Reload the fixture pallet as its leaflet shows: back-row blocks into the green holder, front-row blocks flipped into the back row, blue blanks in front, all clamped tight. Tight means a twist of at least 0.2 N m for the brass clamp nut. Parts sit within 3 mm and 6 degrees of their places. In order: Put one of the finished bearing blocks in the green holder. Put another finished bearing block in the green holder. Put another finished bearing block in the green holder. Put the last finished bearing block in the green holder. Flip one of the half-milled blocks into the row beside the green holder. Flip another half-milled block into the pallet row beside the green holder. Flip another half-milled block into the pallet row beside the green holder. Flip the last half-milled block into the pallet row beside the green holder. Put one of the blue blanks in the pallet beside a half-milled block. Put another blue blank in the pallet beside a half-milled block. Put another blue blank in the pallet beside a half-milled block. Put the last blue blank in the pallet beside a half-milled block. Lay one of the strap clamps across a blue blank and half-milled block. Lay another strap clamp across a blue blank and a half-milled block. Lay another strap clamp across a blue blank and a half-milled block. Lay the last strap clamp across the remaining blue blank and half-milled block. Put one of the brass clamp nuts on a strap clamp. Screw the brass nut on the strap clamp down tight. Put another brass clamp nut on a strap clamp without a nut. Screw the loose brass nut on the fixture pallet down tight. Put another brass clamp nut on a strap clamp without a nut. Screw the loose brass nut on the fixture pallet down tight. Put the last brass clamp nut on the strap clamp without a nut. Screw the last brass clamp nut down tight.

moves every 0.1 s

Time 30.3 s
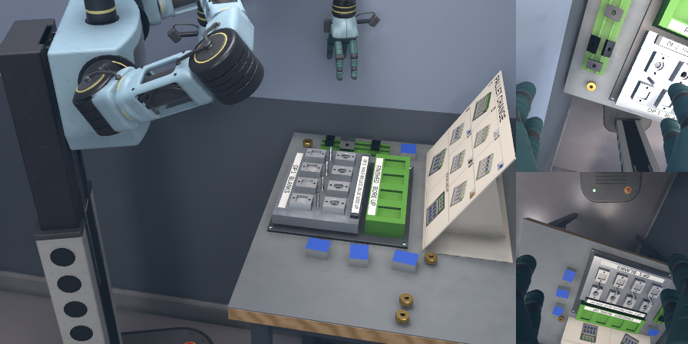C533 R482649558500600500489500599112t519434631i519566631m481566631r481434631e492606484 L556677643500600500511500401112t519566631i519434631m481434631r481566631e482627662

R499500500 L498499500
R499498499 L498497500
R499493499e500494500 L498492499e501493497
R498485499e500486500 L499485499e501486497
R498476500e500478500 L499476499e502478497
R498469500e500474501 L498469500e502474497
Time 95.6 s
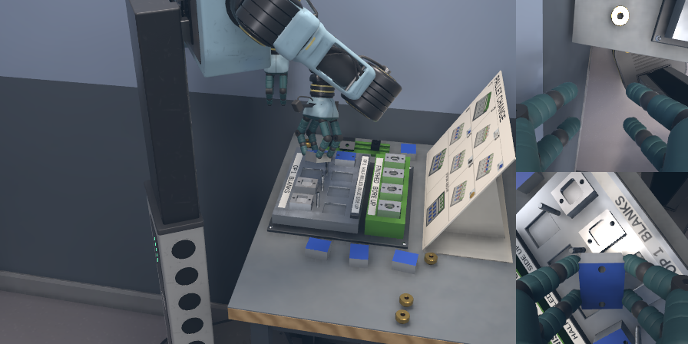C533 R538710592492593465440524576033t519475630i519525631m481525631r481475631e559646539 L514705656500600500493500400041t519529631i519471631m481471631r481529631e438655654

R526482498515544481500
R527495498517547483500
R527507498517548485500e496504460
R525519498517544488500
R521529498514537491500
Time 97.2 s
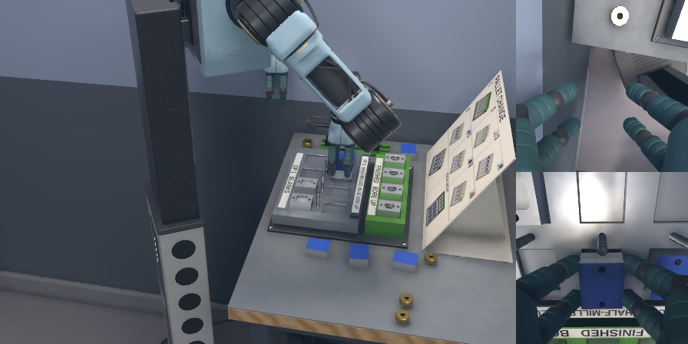C533 R553724593501600501522499598033t519475630i519525631m481525631r481475631e555651519 L514705656500600500493500400041t519529631i519471631m481471631r481529631e438655654

R498510499
hold
R499504499i500463481m500463481
hold
hold
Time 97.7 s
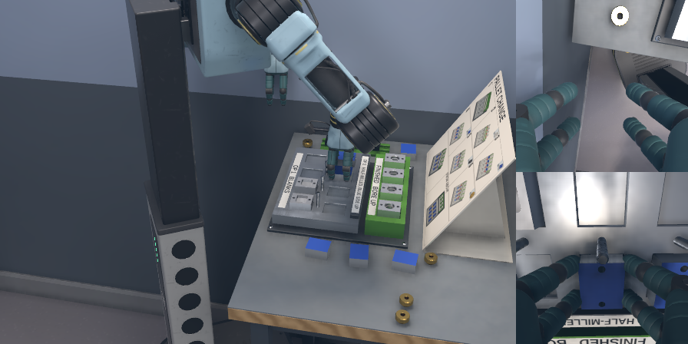C533 R552726593501600501522498598033t519475630i519525631m481524631r481475631e554651519 L514705656500600500493500400041t519529631i519471631m481471631r481529631e438655654

Rt500517495i500471488m500471488r500527490 L508500491
Rt500506498i500490497m500490497r500510497 L518500480500501500500
R499499500t500499500i500501500m500501500r500499500 L528499465500503500500
R500497499t500497500i500503500m500503500r500497500 L534499452500505500500
R500489499t500496500i500505500m500505500r500496500 L541498446500507500500
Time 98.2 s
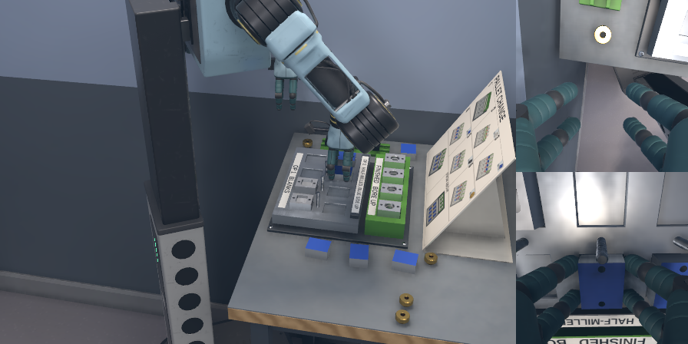C533 R552726593501600501522498598038t519473630i519527631m481527631r481472631e554651519 L522705647500600500491500400041t519529631i519471631m481471631r481529631e447661653

R500478497500501500500t500492501i500508500m500508500r500493500 L547498446500509500500
R501464492500502500500t500494501i500506500 L556498457500511499500
R504454485499503500500t500497501m500504500r500496500 L564498469500511499500
R510454472499505501500 L569498481499510499500
R514461461499507501500e508479462 L569498488499508499500
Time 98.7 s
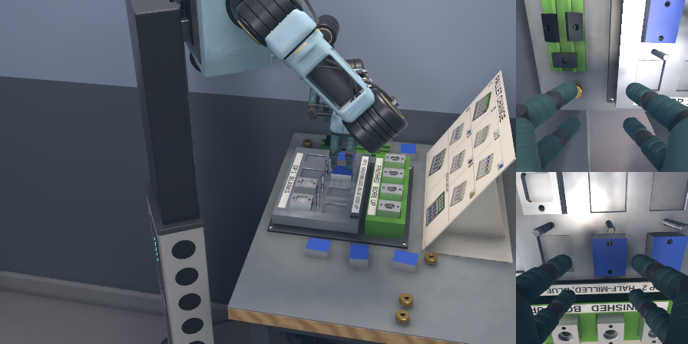C533 R554712589501600501525498597051t519466631i519534631m481534631r481466631e557648513 L546705632499600501477501403041t519529631i519471631m481471631r481529631e474668647

R515473459499507501500 L559498491499505499500
R512483464 L545498491
R507491476 L527498493
R502496487499501500500
R500498496499501500500
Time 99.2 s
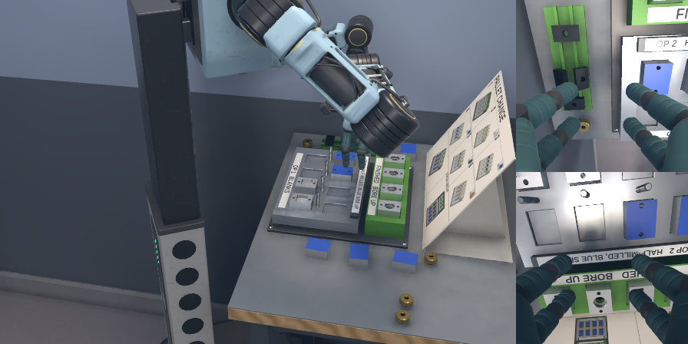C533 R560705577500600501531499595051t519466631i519534631m481534631r481466631e558641500 L564705630499600500473500404041t519529631i519471631m481471631r481529631e491666644

hold
hold
hold
hold
hold
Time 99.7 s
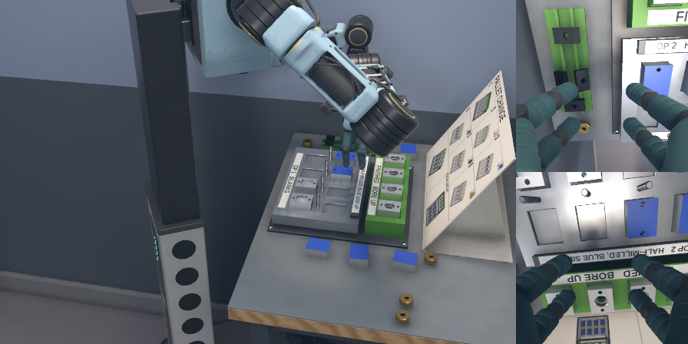C533 R560705577500600500531500595051t519466631i519534631m481534631r481466631e558641500 L564705630500600500473500404041t519529631i519471631m481471631r481529631e491666644

L499500502
hold
hold
hold
hold
hold
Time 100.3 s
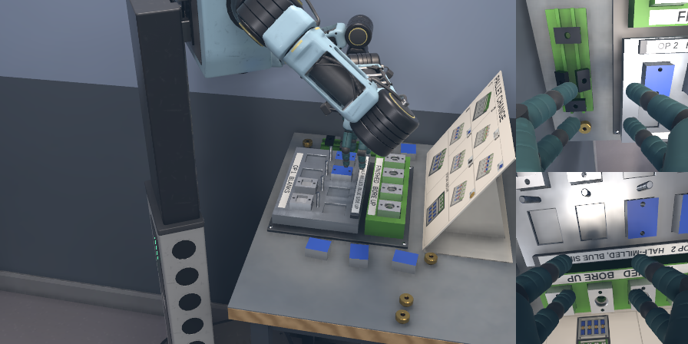C533 R560705576500600500531500595051t519466631i519534631m481534631r481466631e558641500 L564705630500600500473500404041t519529631i519471631m481471631r481529631e491666644

B500500495
B500500482
B501500465
B501500450
B501500442
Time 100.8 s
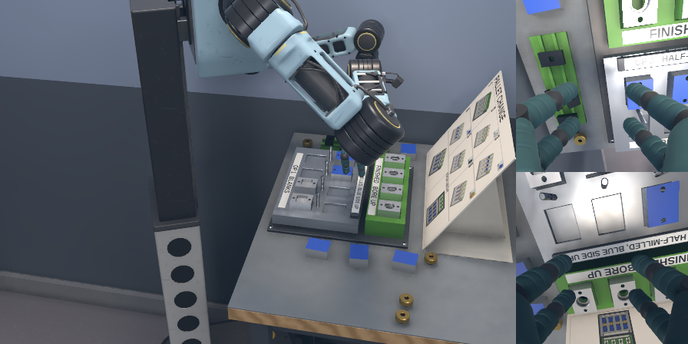C533 R559705567500600500543500590051t519466631i519534631m481534631r481466631e551641493 L570705619500600500462500408041t519529631i519471631m481471631r481529631e497666643

B501500442
B501500449
B501500461
B501500479
hold
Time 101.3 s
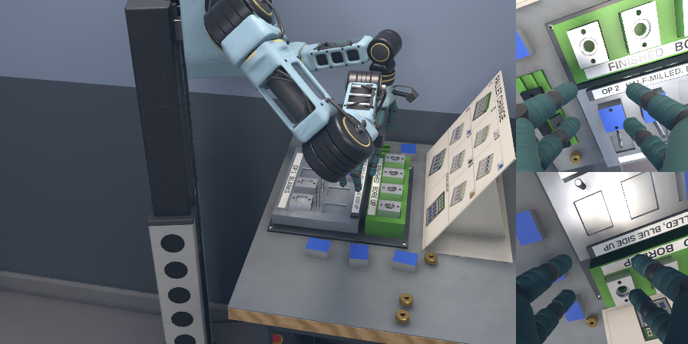C533 R557705554500600500555499584052t519466631i519534631m481534631r481466631e536641482 L576705605500600500449500414041t519529631i519471631m481471631r481529631e509666638

hold
hold
hold
hold
R489499510500505500500t500496500i500504500m500504500r500496500 L510499511500499500500t500505500i500496500m500496500r500504500
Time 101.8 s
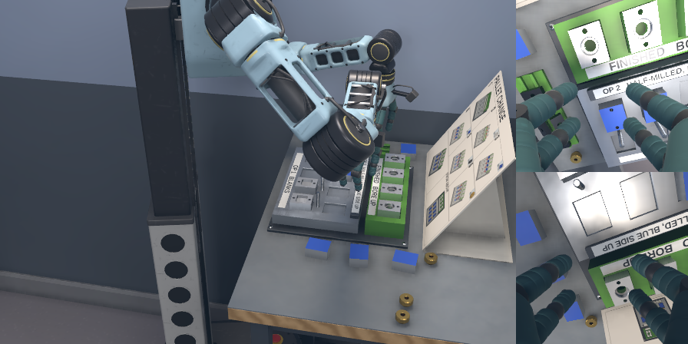C533 R557705555500600500555500583052t519466631i519534631m481534631r481466631e537641482 L576705606500600500449500414042t519529631i519471631m481471631r481529631e508666638

R479500521500513500500 L522499523500497500500
R466502535500529500500 L538499538500494500500
R457504544500545500500 L547500547500492500500t500501500m500498500
R454509548500557500500 L545499546500492499500
R455514546500564500500 L537498538500494499500
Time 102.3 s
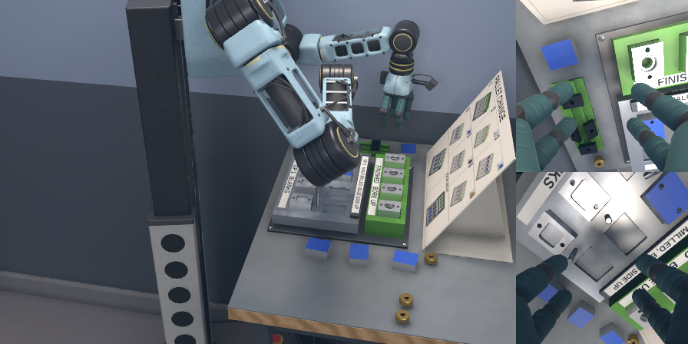C533 R545706567500600500585500553059t519462631i519537631m481537631r481463631e533651492 L590705620499600500456500410050t519533631i519467631m481467631r481532631e518663642

R459524541500564500500 L523498524
R464533534500558499500
R473538523500543499500e471520525
R483539514501527499500
R492534506501514499500
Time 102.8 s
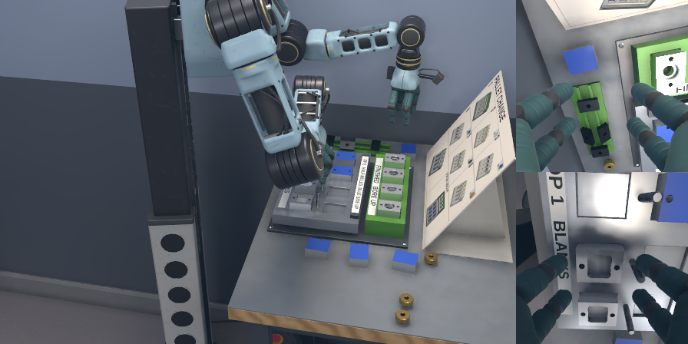C533 R531721580500600499598500481059t519462631i519537631m481537631r481462631e520663505 L595705626500600500458500409050t519533631i519467631m481467631r481532631e522661643

R497527502
R499517500
R499508499
hold
hold
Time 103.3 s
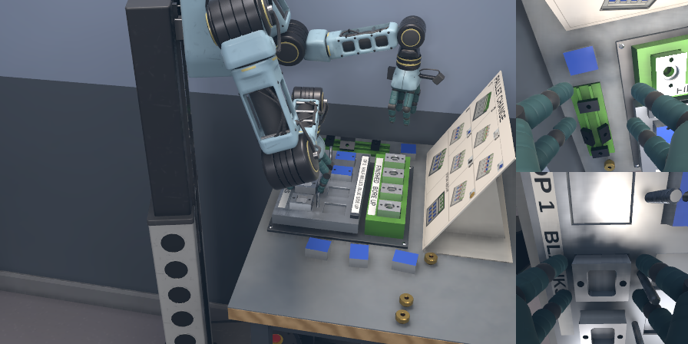C533 R530726580500600500597500477059t519462631i519537631m481537631r481462631e518664505 L595705626500600500458500409050t519533631i519467631m481467631r481532631e521661643

hold
hold
Rt500505500i500495500m500495500r500505500
R499501500
Rt500505500i500495500m500495500r500505500
Rt500505500i500495500m500495500r500505500
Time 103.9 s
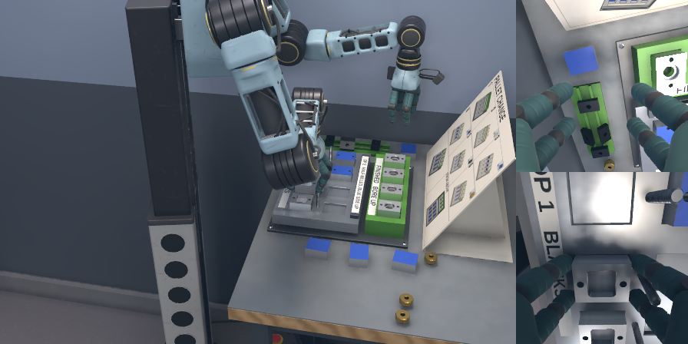C533 R530726580500600500597500478050t519467631i519533631m481533631r481467631e517664505 L595705626500600500458500409050t519533631i519467631m481467631r481532631e521661643

Ri500495500m500495500r500505500
Rt500515496i500477494m500477494r500523494
Rt500527490i500460484m500460483r500539484
R499499499t500531487i500455478m500455477r500544478
R499495499t500526491i500460483m500460482r500539483
R499489499t500521493i500465486m500465486r500533487
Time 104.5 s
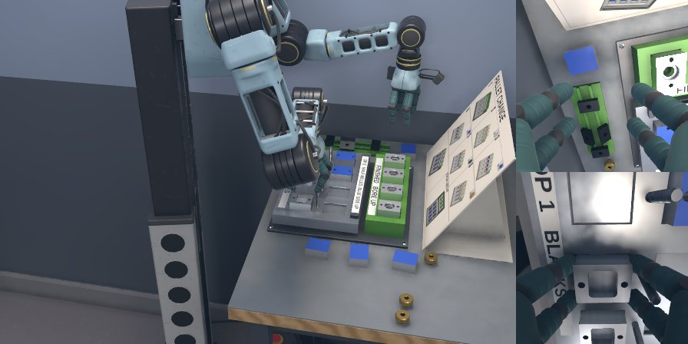C533 R530726580500600500597500478043t519471630i519531631m481530631r481471630e517664505 L595705626500600500458500409050t519533631i519467631m481467631r481532631e521661643

R500480499501500501500t500519495i500468489m500468489r500530490
R501471499503502502500t500517495i500471490m500471490r500527491
R505464499509506504500t500516496i500472491m500472491r500526492
R509461498516510508500i500473491m500473491r500525492 L498498498
R515462496524516514500t500516496e493491465 L492492491497502499500
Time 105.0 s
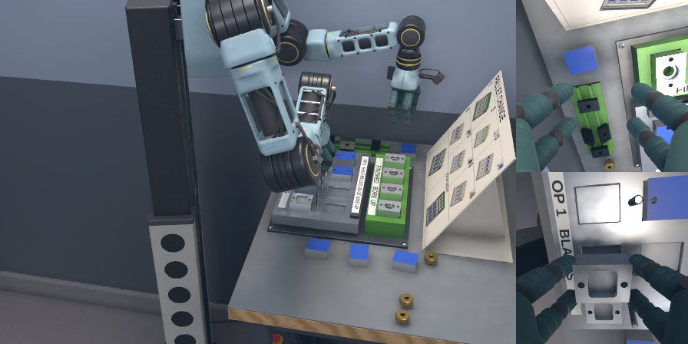C533 R532715580496600509596506473044t519471630i519531631m481530631r481470631e518663501 L595705626500600500458500409050t519533631i519467631m481467631r481532631e521661643

R520466495531520519500 L483486481492504496500
R524471494535523524500 L472482467480510490500
R527476494537524528500 L464481458467517483500
R529481494537524531500 L457484458456522475500
R532485495537522534500 L454488464451524468500
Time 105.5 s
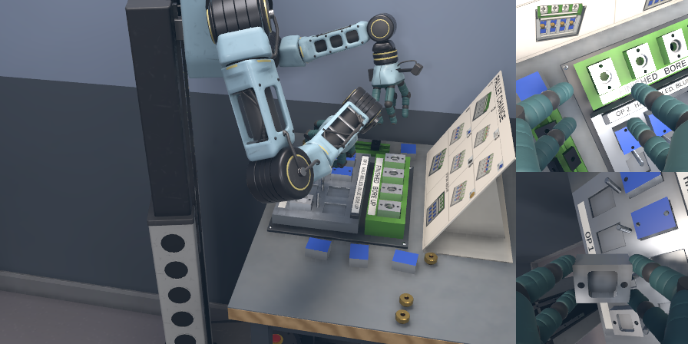C533 R541703580469575559570560461044t519471630i519531631m481530631r481470631e512659487 L584699610518591462439480424050t519533631i519467631m481467631r481533631e505667643

R535488496536520537500 L451492472449522462500
R537491496535517539500 L449496478449519458500
R540493496534514540500 L447499482450515456500e420486491
R541494496532511538500 L449502484453509456500e441486480
R539494497526507532500 L459503480461503461500
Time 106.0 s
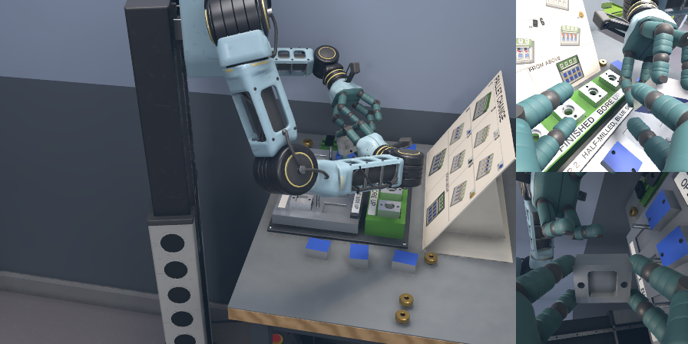C533 R557698579457519588517598488044t519471630i519531631m481531631r481471630e515662496 L564696598538529412410487457050t519533631i519467631m481467631r481533631e470665641

R535494498519504523500 L472503475470500469500
R523495499511502513500 L487502472481499480500
R512497500505501506500 L498501472
L503500476
L504500480
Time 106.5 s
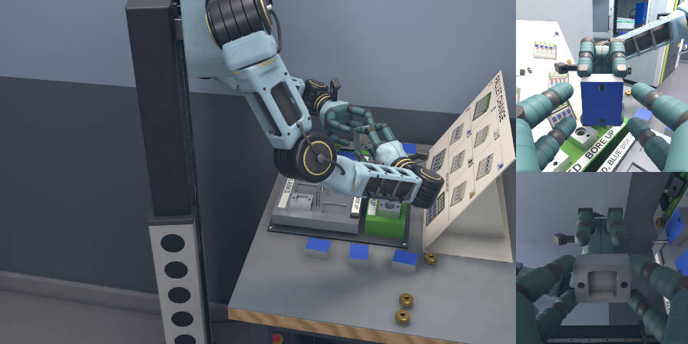C533 R565697579458500591500600500044t519471630i519531631m481530631r481471630e524661506 L561697587542501409409500458050t519533631i519467631m481467631r481533631e468664632

L503499487499500500500
hold
hold
L499500500
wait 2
L500501500t500495500i500505500m500505500r500495500
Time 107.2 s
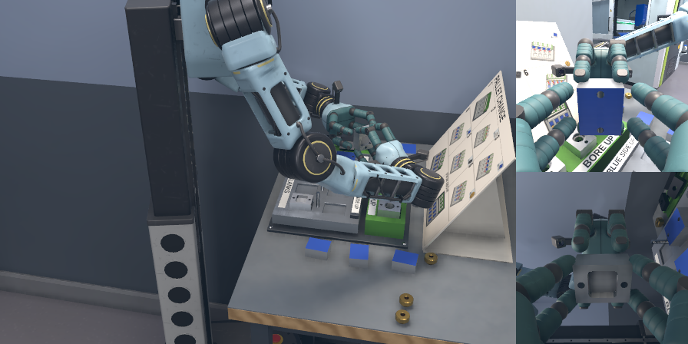C533 R565697579458500591500600500044t519471630i519531631m481531631r481471630e524661506 L562697585542500409409500458050t519533631i519467631m481467631r481533631e469665630

L501503499
Lt500495500m500505500r500495500
Lt500495500i500505500m500505500r500495500
Lt500496500m500505500r500496500
Lt500495499i500508499m500509498r500491498
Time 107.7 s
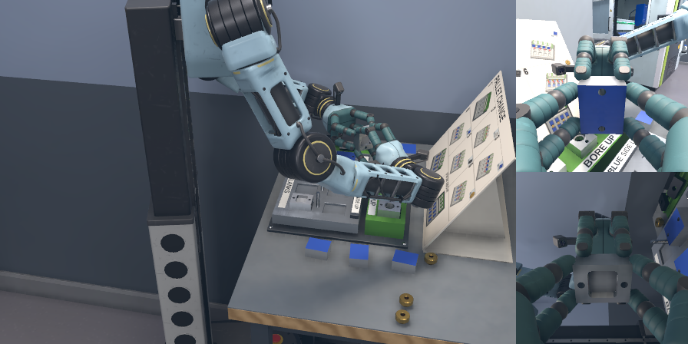C533 R565697579458500591500600500044t519471630i519531631m481531631r481471630e524661506 L562697584542500409409500458038t519527631i519473631m481473631r481527631e470665630

Lt500482494i500527490m500528490r500472490
Lt500471487i500542478m500542477r500457477
L499500500t500471486i500542476m500543475r500457475
Lt500474488i500539479m500540478r500460478
Lt500476490i500538481m500538480r500462480
Lt500477491i500537482m500537481r500463482
Rt500508499i500485497m500485497r500513497 Lr500464482
R499499499t500499500i500499500m500499500r500499500
Rt500498500i500502500m500502500r500498500
Rt500496500i500504500m500504500r500496500
R501499495t500495500i500505500m500505500r500494500 L498500503
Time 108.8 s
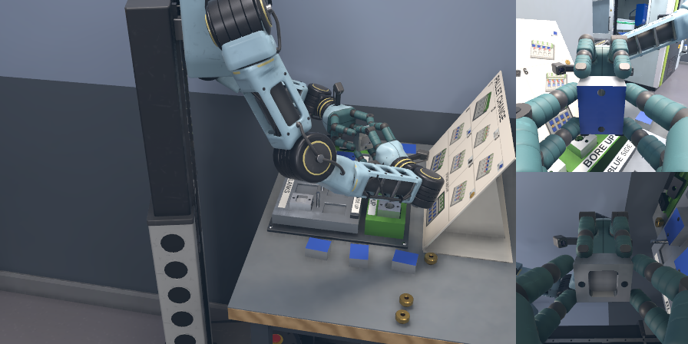C533 R565697579458500591500600500050t519468630i519534631m481534631r481468631e524661506 L562697584542500409409500458033t519524630i519475631m481475631r481524631e470665630

R504499488t500495500i500505500m500505500 L496499507
R507499478i500502500m500502500 L494499511
R511499468498500500500 L493499514
R513499457493500499500t500499501 L492499516503500498500
R514498444485500497500 L491499515508500494500
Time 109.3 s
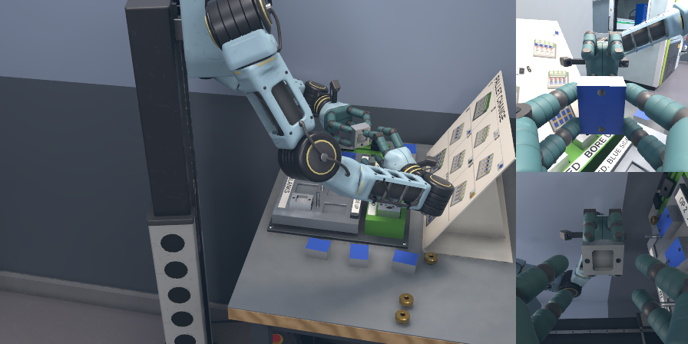C533 R568697572458501591500600499058t519463630i519537631m481537631r481463631e526659503 L561697588542500409409500458033t519524630i519475631m481475631r481524630e468664632

R510498436473501495500 L490500511517502488500
R503497432459502492500 L489501505528504482500
R494497436448504490500 L489501499537507476500
R486497444442506487500 L490502494543510473500
R479499452439508486500 L491502492545514472500e489494514
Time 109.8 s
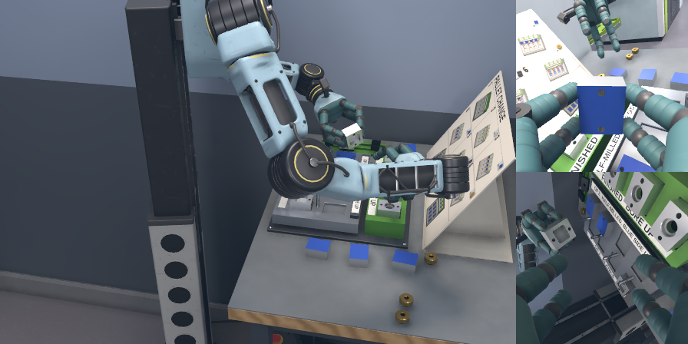C533 R571698543465557575512582444059t519463631i519537631m481537631r481463631e520650478 L556699590539528412411536472033t519524630i519475631m481475631r481524630e461662637

R474502458439509484500 L492503491545518472500t500477492e496497514
R471506458442510483500 L493503491544523474500e504501514
R470510455447511482500 L493505490544526476500e513505514
R473512456458509484500 L493506489543530478500i500536483m500537482e522509513
R479513461472506488500 L494508488542532481500e531512510
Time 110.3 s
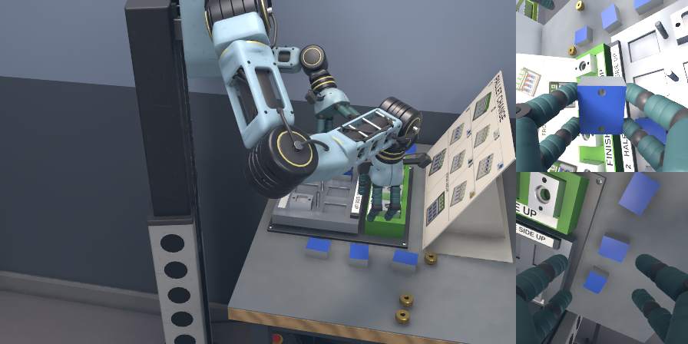C533 R562702523493599513513514402058t519463631i519537631m481537631r481463631e512636462 L553702585530568433430564533033t519524630i519475631m481475631r481524631e463662643

R487510471484503493500 L494510488541535484500t500478492i500535483m500536482r500465483e541514506
R493506483 L495512488540538488500e549514501
R497503493 L495515488539541491500e556513495
L495517488537542495500
L495522488535543498500
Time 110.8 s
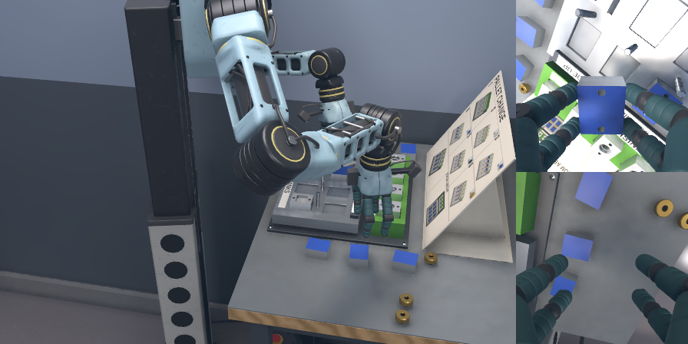C533 R559705514500600500511500401059t519463631i519537631m481537631r481463631e509633459 L551708580514593468475535590033t519524630i519475631m481475631r481524631e483668643

L495528487532542502500
L495532489526536504500
L496535493519527504500
L497529496511517503500
L498518499505509502500
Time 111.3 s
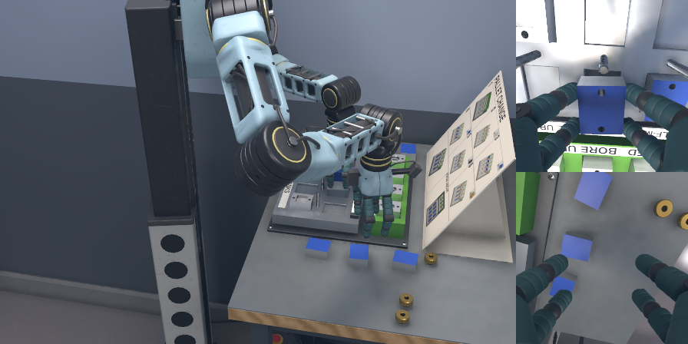C533 R559705514500600500511500401059t519463631i519537631m481537631r481463631e509633460 L550720576502600497517502598033t519524630i519475631m481475631r481524631e501668637

hold
hold
L499500501
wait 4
R499499502
hold
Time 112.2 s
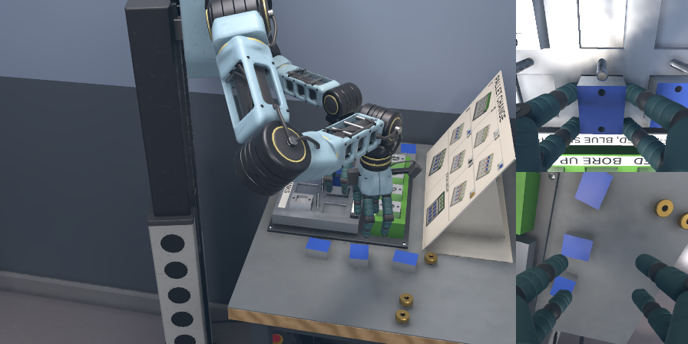C533 R559705515500600500511500401059t519463631i519537631m481537631r481463631e509633460 L549724576500600500523500597033t519524630i519475631m481475631r481524631e501668636

hold
hold
L500501501
L500502501499499500500
L500506501
L500508502
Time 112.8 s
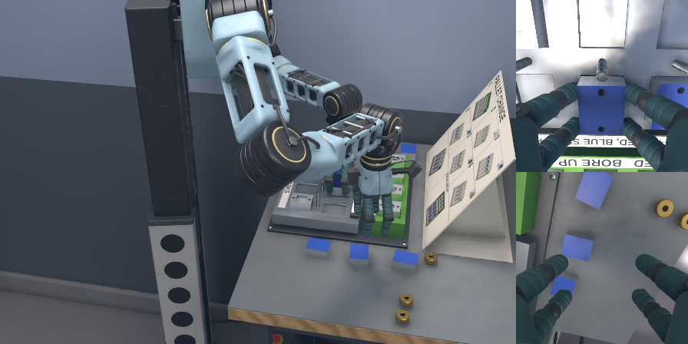C533 R559705515500600500511500401059t519463631i519537631m481537631r481463631e509633460 L550725576500600499522501598033t519524630i519475631m481475631r481524631e501668636

L500507502
L499504501
hold
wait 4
Rt500499500i500501500m500501500r500499500 L499499501t500489497i500519493m500520493r500481493
L499498501t500499500i500499500m500499500r500499500
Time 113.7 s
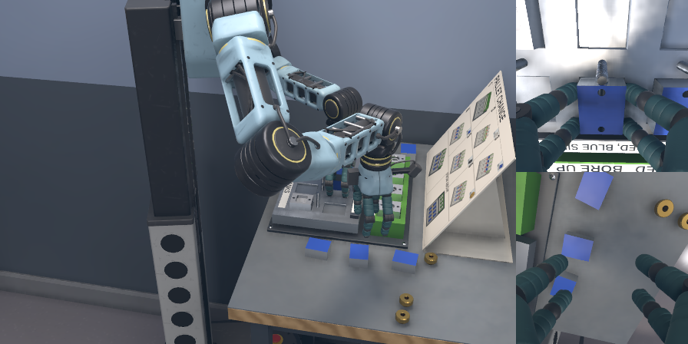C533 R559705515500600500511500401059t519463631i519537631m481537631r481463631e509633460 L550727576500600499522501598034t519525630i519475631m481475631r481525631e501668636

Lt500502500i500498500m500498500r500502500
L499497501t500504500i500496500m500496500r500504500
L499488501t500506500i500495500m500495500r500507500
R498499503 L500477502497500502500t500506500i500495500m500495500
R492499513500498500500 L504462503488501506500t500504501i500497500
